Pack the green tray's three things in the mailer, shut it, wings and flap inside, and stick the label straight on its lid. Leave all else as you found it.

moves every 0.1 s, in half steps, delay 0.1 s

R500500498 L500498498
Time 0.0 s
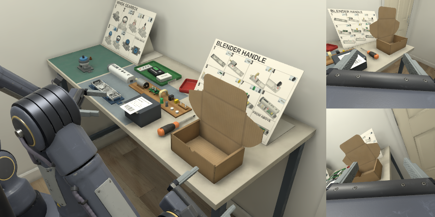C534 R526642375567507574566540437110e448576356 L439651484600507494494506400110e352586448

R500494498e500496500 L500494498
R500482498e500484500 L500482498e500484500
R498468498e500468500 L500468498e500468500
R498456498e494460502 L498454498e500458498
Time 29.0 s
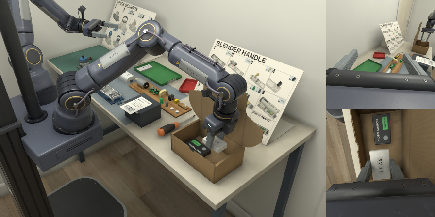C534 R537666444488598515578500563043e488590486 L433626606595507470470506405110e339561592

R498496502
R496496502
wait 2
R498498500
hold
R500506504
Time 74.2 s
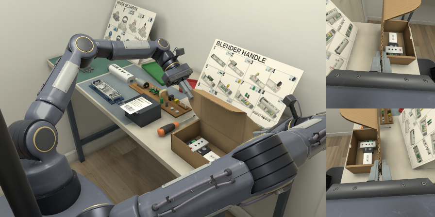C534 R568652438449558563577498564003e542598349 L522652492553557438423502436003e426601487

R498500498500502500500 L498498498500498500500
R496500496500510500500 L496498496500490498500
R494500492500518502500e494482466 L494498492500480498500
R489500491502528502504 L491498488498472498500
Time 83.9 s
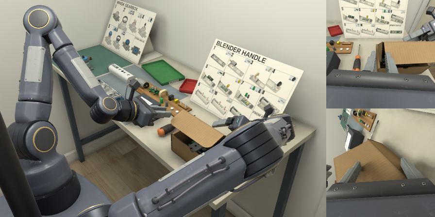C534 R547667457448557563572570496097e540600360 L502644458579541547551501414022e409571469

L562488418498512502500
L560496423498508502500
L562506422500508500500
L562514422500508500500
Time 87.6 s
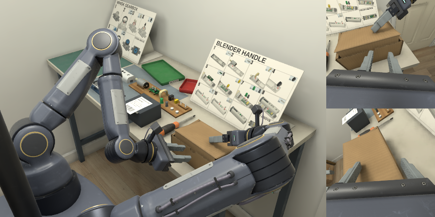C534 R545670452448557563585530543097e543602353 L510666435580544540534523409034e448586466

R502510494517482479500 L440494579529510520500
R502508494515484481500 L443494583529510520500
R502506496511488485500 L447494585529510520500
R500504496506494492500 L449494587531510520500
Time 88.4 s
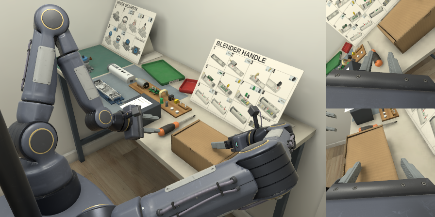C534 R548667451450558565584515552097e543601349 L487663471573547549506567426034e410569466

R519452489495532510460 L438488574531512518500
R521462489493536510460 L434488568531512516500
R520470491495536510460 L427488564531510516500
R518480491498536504460 L425490556531510516500
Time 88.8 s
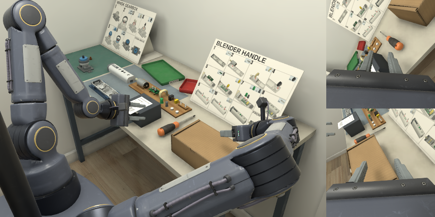C534 R552658449463557573593523529056e540592343 L472661487572545554491582444034e396564460

R515490487502532494460 L423492550533510514500
R505504486505518480460 L418496545535510514500
R495516488508500471460 L420500537533510512500
R492518492508492471460 L429504526529506510500
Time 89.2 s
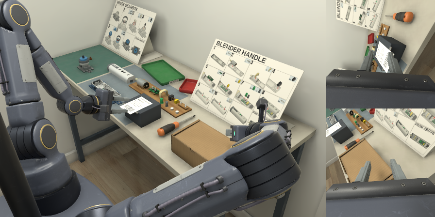C534 R554659446481558579598511516033e537588337 L455660497571538559478592467034e388564457

R492516496505492478467 L447506515522504507500
R494508498503494486500 L470504508512502503500
hold
R498498498500500500500
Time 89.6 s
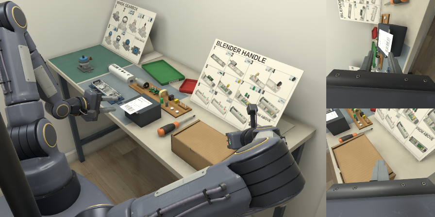C534 R553661446484557580598499521000e538589335 L448661499571535561474594477034e387565459

hold
hold
hold
L512526507502500500500
L527550521
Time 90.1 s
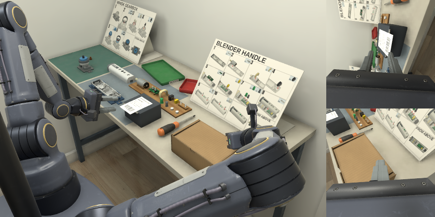C534 R553661446484558580598500520000e538589335 L448662499571534561474594477034e387568463

R500500500 L534546528
L532524526
L527514519
L519508513
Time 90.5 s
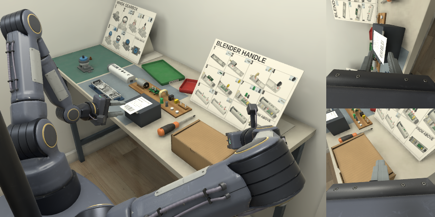C534 R553661446484558580598500520000e538589335 L455670505571534561474594478034e392576473

L510502507
L502500502
hold
L498498498500500500466
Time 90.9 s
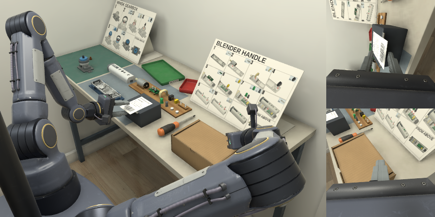C534 R553661446484558580598500520000e538589335 L457671507571534562474594478034e393577474

hold
hold
hold
hold
hold
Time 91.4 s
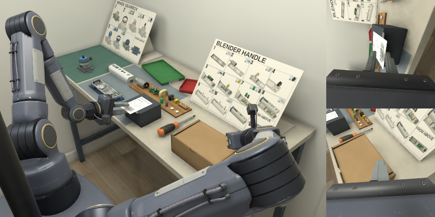C534 R553661446484558580598500520000e538589335 L457671507571534561474594478006e393576474

hold
hold
hold
hold
L498488498
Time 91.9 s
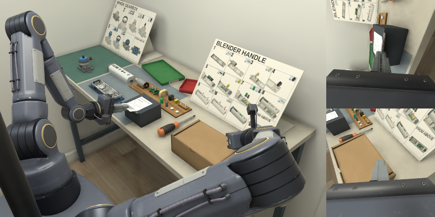C534 R553661446484558580598500520000e538589335 L458671507571533562475594478000e392576474

L498474498
L498456498
L498446498
L498442498
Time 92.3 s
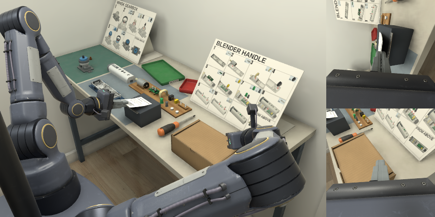C534 R553661446484558580598500520000e538589335 L457663507571534562474594478000e391569465

L502444496
L523440487500502500500
L547440473498506502500
L570458458496508504500
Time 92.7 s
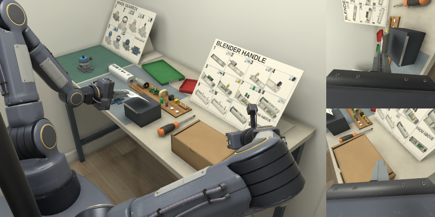C534 R553661446484558580598500520000e538589335 L463650504572535560473594478000e389560451

L581482449496508504500
L587492441496506502500
L583494439498504502500
L578490433500502500500
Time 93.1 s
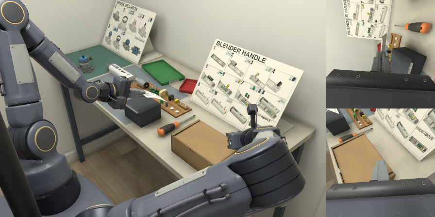C534 R553661446484558580598500520000e538589335 L481648492574538556469592477000e395560452

L574488432
L572486428502496496500
L570488428504494496500
L570492428504494494500
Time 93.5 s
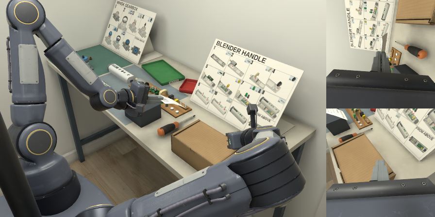C534 R553661446484558580598500520000e538589335 L497645477573536558472593478000e409561455

L570496432506494494500
L574500432508496492500
L576504432508498492500
L576510434506498492500
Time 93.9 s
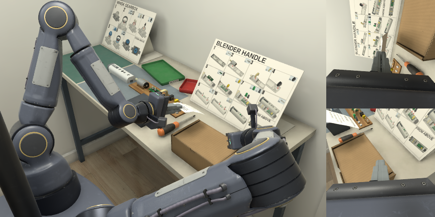C534 R553661446484558580598500520000e538589335 L514645463573530561477596481000e431567456

L573514436506500494500
L561514446504500494500
L546512457
L523508477502500498500
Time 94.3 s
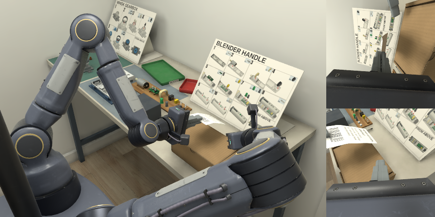C534 R553661446484558580598500520000e538589335 L528649451574525563481597484000e449574451

L506502492
hold
hold
hold
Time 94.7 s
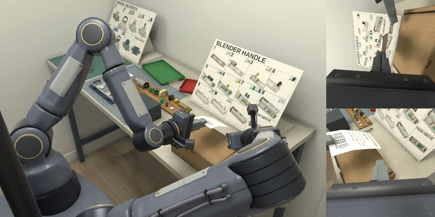C534 R553661446484558580598500520000e538589335 L529649450574524563481597484000e451575450

hold
hold
L496498502
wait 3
L496512498500500498500
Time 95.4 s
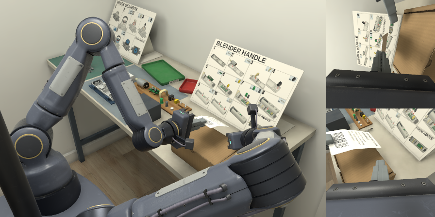C534 R553661446484558580598500520000e538589335 L528649450574525563481597484000e450575451

L494526496
L490538495502502498500
R496498502 L488544493502502496500
R483502517 L485548489502500496500
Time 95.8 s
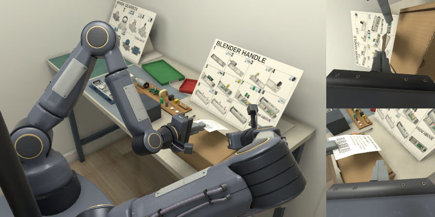C534 R553661446484558580598500520000e538589335 L527655449575523562483597485000e456581451

R468508536 L485546489502500498500
R451518555500498500500 L485540489
R447526561 L488528493502500498500
R455532551 L492514496
